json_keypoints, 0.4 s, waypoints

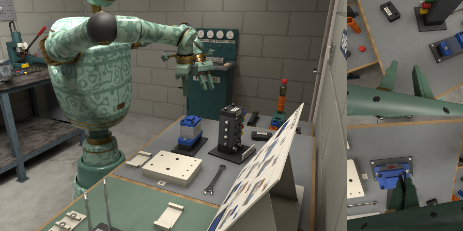R 504 -50 209, 0 13 -99, -15 98 13, 5. L 516 174 176, 48 -32 -82, -54 -84 0, 30. Base. Camera 908 -999 506, -41 84 -35, 90 43 0
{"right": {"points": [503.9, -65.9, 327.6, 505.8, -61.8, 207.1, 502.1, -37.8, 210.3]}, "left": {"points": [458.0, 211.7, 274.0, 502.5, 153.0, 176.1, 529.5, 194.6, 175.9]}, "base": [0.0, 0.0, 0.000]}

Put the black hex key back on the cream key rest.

{"right": {"points": [482.2, -110.9, 303.5, 490.5, -70.9, 190.2, 474.1, -60.3, 194.5]}, "left": {"points": [458.1, 210.4, 274.3, 502.3, 151.6, 176.4, 529.4, 193.1, 176.2]}, "base": [-0.1, 0.0, 0.001]}
